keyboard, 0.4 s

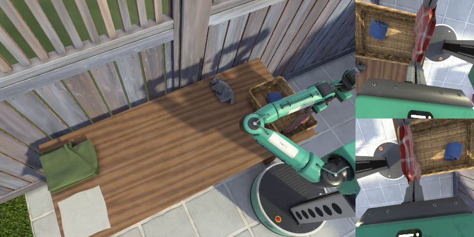R 841 1200 684, -12 99 -8, -43 2 90, 2. L 717 1198 629, 12 99 5, 44 0 -90, 3. Base. Camera 2326, 1 90 43, 100 -1 0

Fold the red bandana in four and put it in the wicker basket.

R> a15 f23 w29 x2 L> a14 f22 w30 x1
